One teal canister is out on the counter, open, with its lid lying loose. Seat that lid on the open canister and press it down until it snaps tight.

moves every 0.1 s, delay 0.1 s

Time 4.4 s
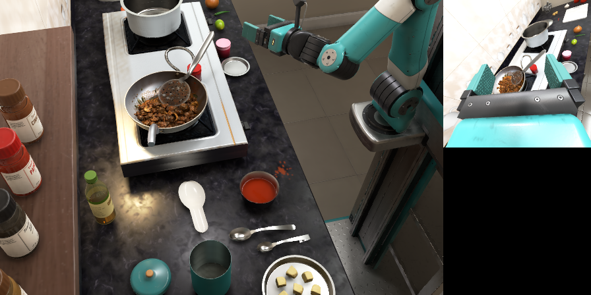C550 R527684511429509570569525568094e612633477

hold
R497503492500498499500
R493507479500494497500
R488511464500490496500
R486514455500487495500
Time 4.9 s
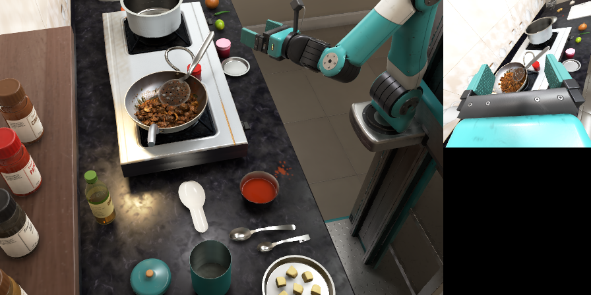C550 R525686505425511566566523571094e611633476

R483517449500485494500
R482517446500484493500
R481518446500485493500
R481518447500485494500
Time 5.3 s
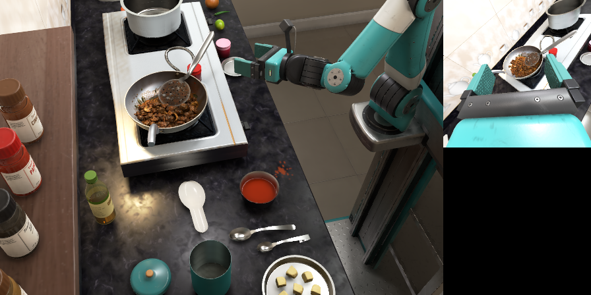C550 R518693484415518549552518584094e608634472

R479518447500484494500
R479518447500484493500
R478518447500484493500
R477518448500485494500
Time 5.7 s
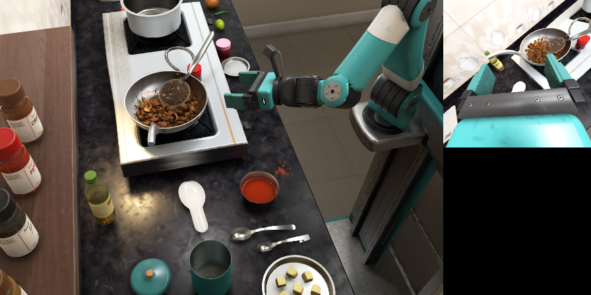C550 R510701462408527530534513593094e603636465

R476519448499485494500
R476519449499484494500
R474519450500484493500
R473519451500484493500
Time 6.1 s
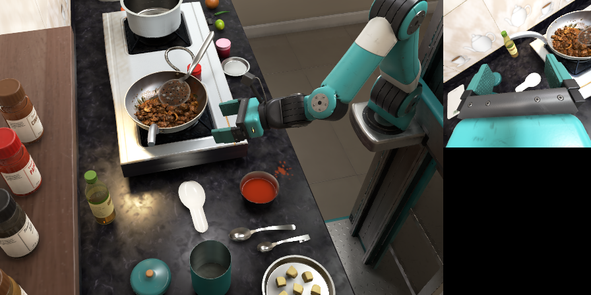C550 R500709440407535509514512598094e597640459

R473519453500485494500
R471519453500485494500
R470519454500485494500
R469519455499484494500
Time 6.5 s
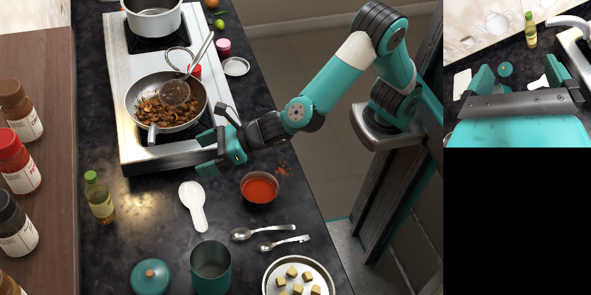C550 R489717420411544490494511599094e587646454

R469519457499484494500
R467519456500484493500
R466519459500485493500
R464519460500485494500
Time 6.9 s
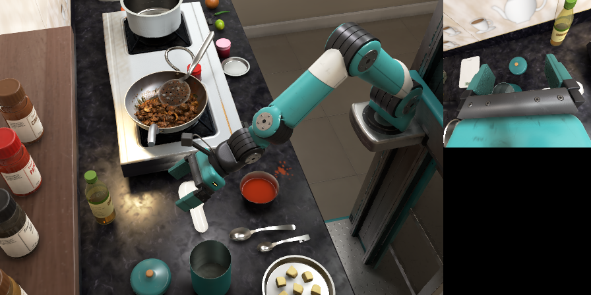C550 R476725401420552471473512595094e575656449

R465519464500485494500
R466518465499484494500
R469515471499485494500
R473513476499487495500
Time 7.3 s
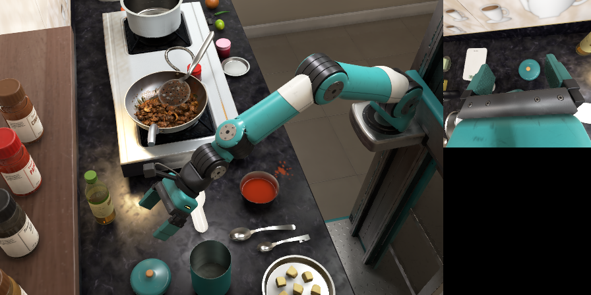C550 R462733385433559454454516587094e560674445

R478510483500490496500
R482508487500492497500
R489504493500495498500
R496502498
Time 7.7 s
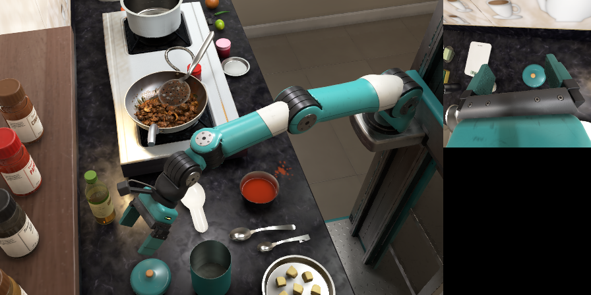C550 R453737378444563446444519580094e549698444

hold
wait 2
R500500500
R500504500e500502500
R500510500e500509500
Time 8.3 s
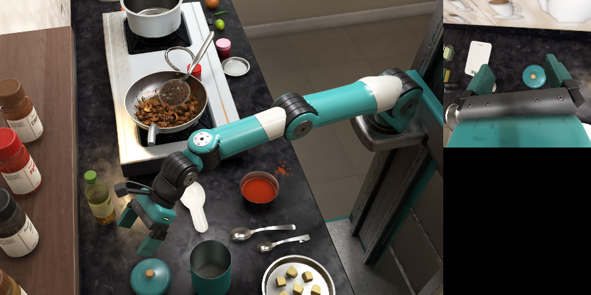C550 R453738378444563445443519580094e548703444

R500518500e500515500
R500523500e500518500
R500521500e500517500
R500518500e500517500
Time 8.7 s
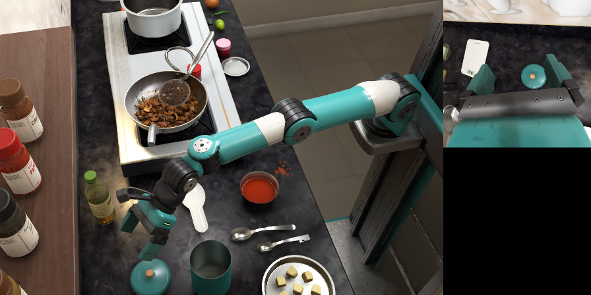C550 R453744378444563446443519580094e548709444

R500515500e500517500
R500516500e500517500
R500517500e500516500
R500516500e500516500
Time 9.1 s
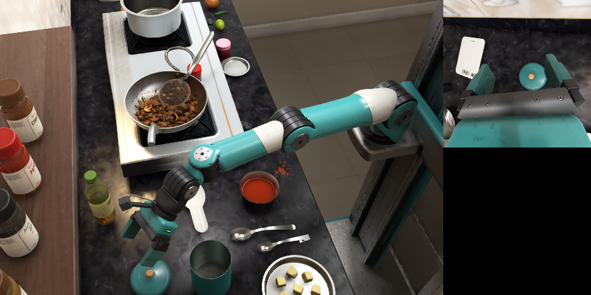C550 R453752378444563446443519580094e548716444

R500514500e500516500
R500515500e500516500
R500515500e500515500
R500516500e500515500
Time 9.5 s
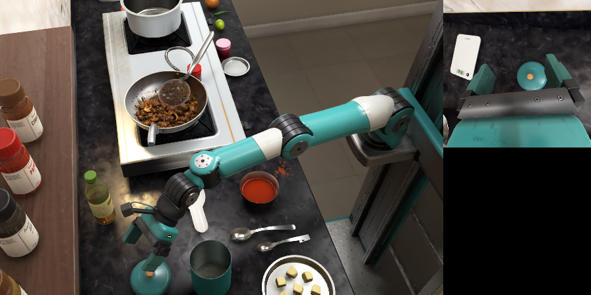C550 R453758378444563446443519580094e548723444

R500514500e501515501
R500516500e501516501
R500516500e501517501
R500517500e500517500
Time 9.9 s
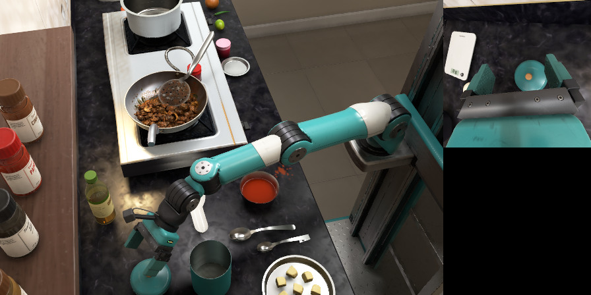C550 R453765378444563445443519580094e548729444

R500516500e501517501
R500515500e501517501
R500512500e501516500
Re500511500
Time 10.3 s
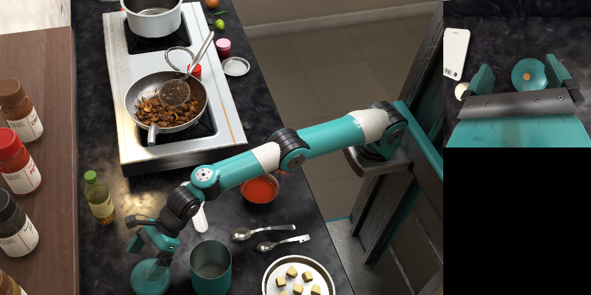C550 R453772378444563445443519580094e548736444

hold
R500500500
hold
hold
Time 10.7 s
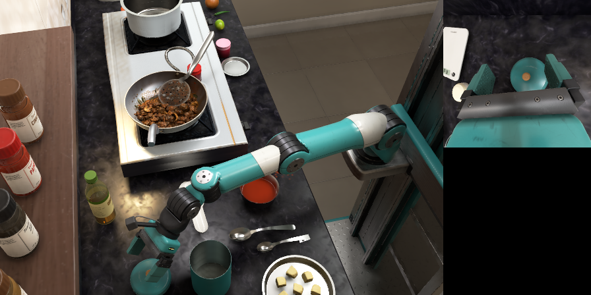C550 R453773378444562445443519580094e548739444

R501512501500500500460
R502524502501500499460
R501529502501500498460
R501527502501500499476
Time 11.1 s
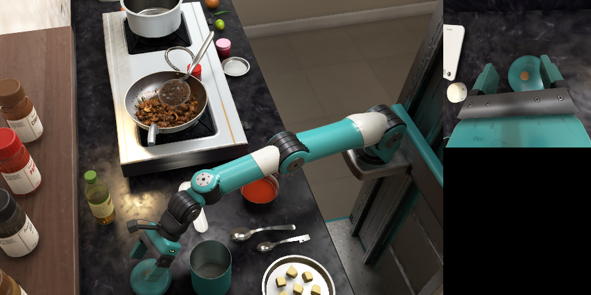C550 R453778378445563446443519580066e548739444

R500521501
R500515500
R500508500
hold
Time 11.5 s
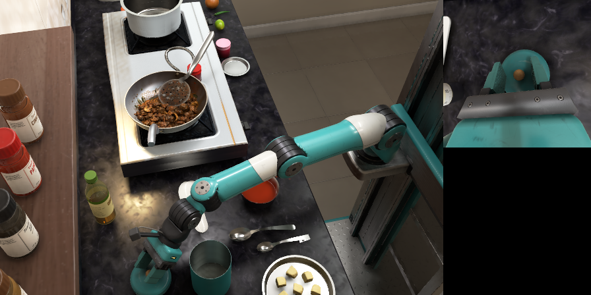C550 R453787378445564446443519580042e547743444

hold
hold
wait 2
R500503500500500499460
R500502500500500499460
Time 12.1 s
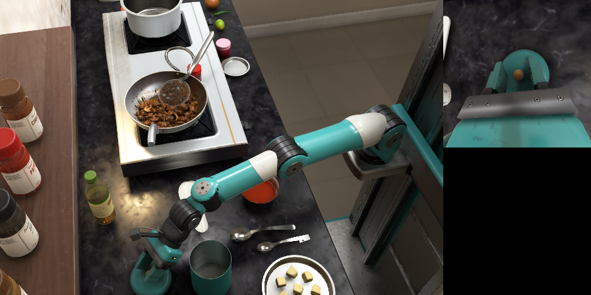C550 R453787378445564446443518580042e547743444

R500502500500500499460
hold
hold
R501499500
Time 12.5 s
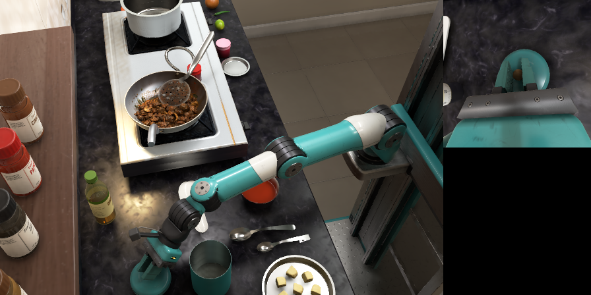C550 R453787378445564446443519580019e547744444

R501490500
R501477500
R502461500
R503454500
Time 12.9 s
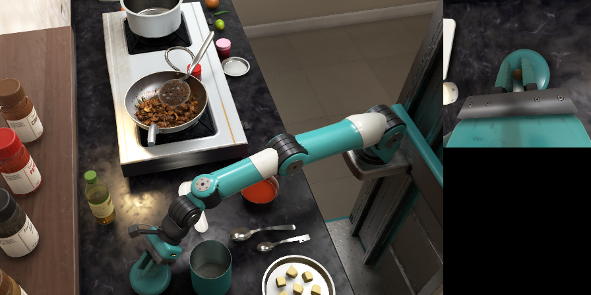C550 R453781378445564446443519580019e547741444

R503449500500501500500
R505448500
R510447499500502500500
R516450499
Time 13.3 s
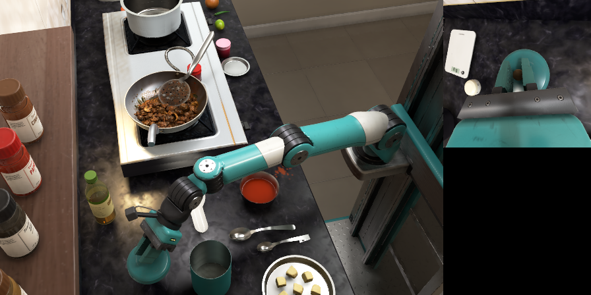C550 R455760379445564447444519581019e549732444

R525457499500502500500
R534465500
R544478498500502500500
R549490498
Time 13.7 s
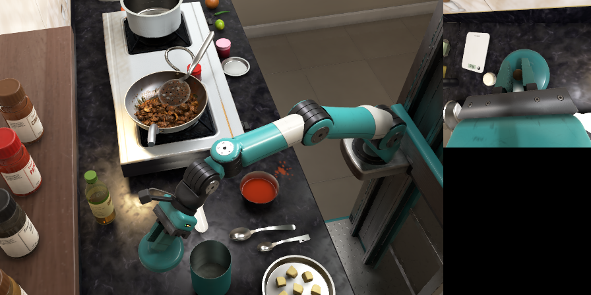C550 R467743378443564448446519582019e559711446

R549500499
R544506500501501499500
R537510499501502499500
R529511499
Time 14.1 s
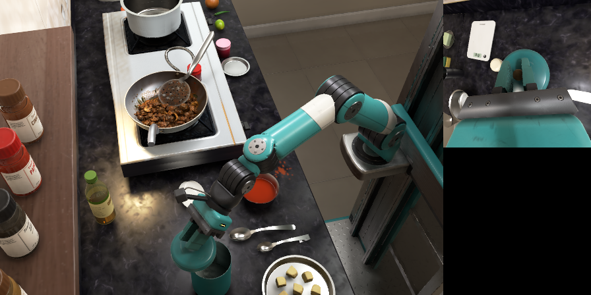C550 R486743378442564450448519583019e575692448

R521512499
R514511499
R507507500
hold
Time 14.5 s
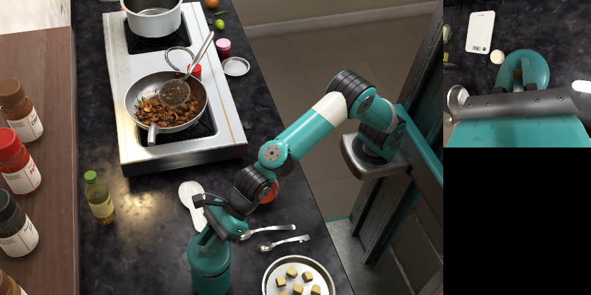C550 R494748377442565450449519584019e580688448

hold
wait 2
R500501500
R500503500
R500505500
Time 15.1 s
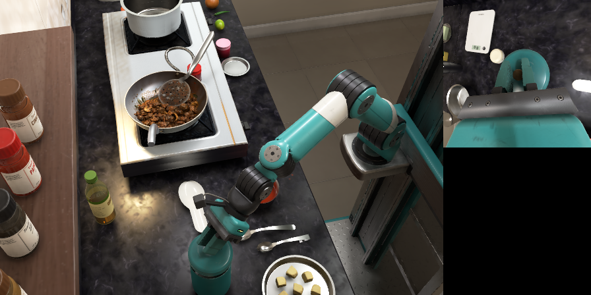C550 R495748378442565450449519584019e581688448

R500506500
R500506500
R500505500
R500505500
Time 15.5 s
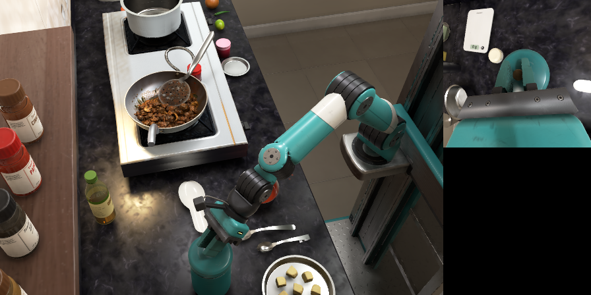C550 R494751378442565450449519584019e580689447

R500506500
R500506500
R500506500
R500506500
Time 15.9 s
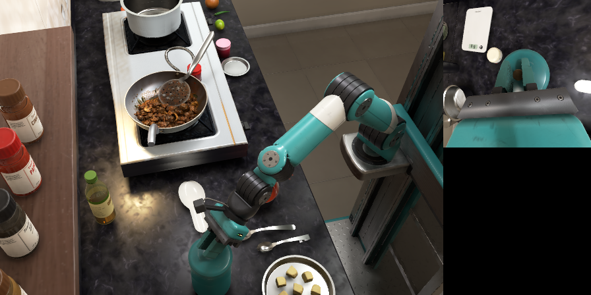C550 R494753378442565450449519584019e579689447

R500506500
R501505500
R501505500
R500505499
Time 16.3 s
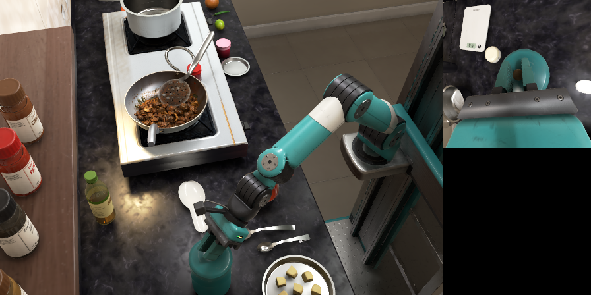C550 R495756378442565450449519584019e579690446

R500506499
R500504500499500500500
hold
hold
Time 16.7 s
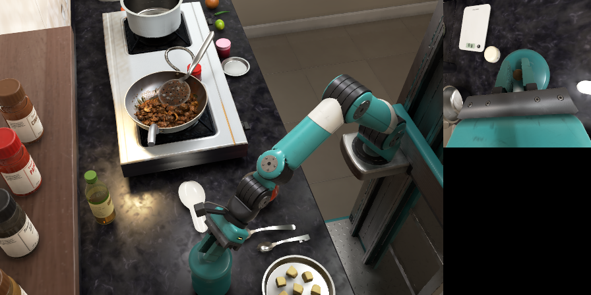C550 R494757378442564450449519584019e578690446

hold
R500501499
R500500500
hold
hold
R500500500501500500517
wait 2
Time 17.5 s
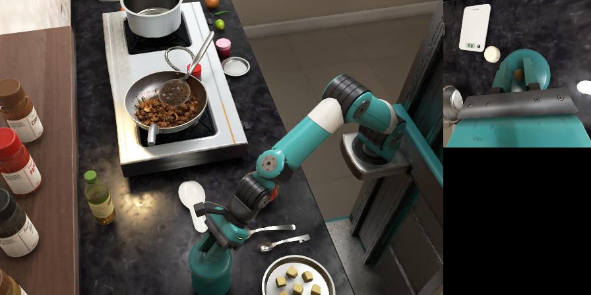C550 R494757377442564450449519584035e578690446

R500502501500500500500
hold
hold
R499496502
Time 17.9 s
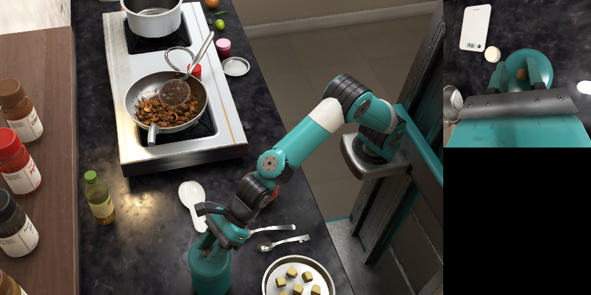C550 R495757377442564450449519584036e578690446

R498484504
R501469507
R507459512
R511457515
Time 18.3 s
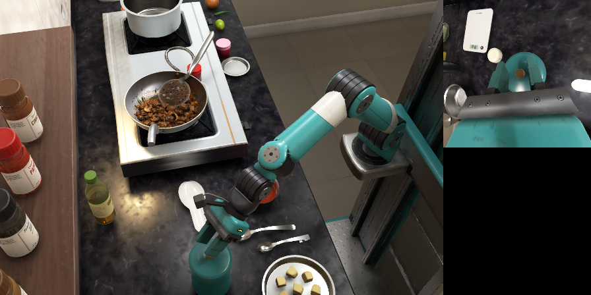C550 R495748380442564450449519584036e580688448

R514463515
R514471513
R512477511
R507487507
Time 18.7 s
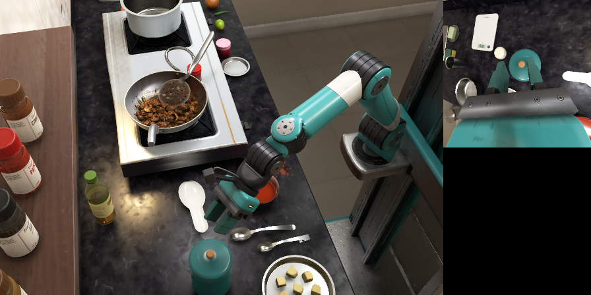C550 R500733386442564450449519584036e588680456

R503494503
hold
R500500500
hold
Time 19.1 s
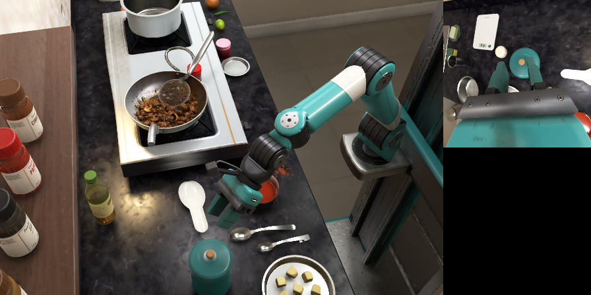C550 R502731387442564450449519584036e591678458

hold
hold
hold
hold
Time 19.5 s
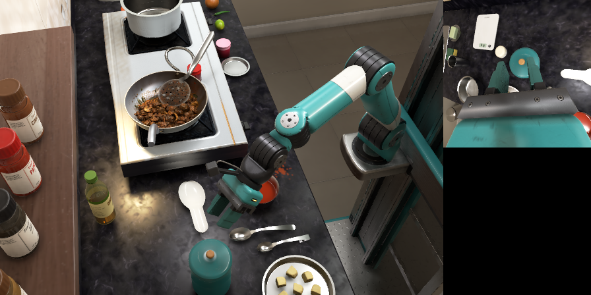C550 R502731387442564450449519584036e591678458

hold
hold
hold
hold
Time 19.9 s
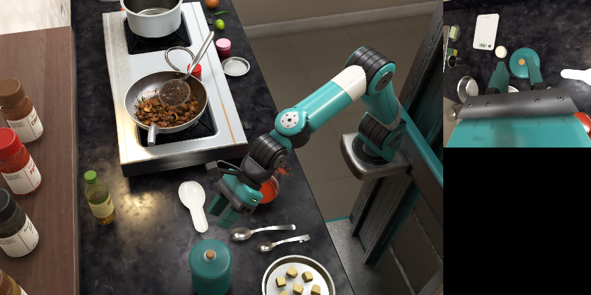C550 R502731387442564450449519584036e591678458

done
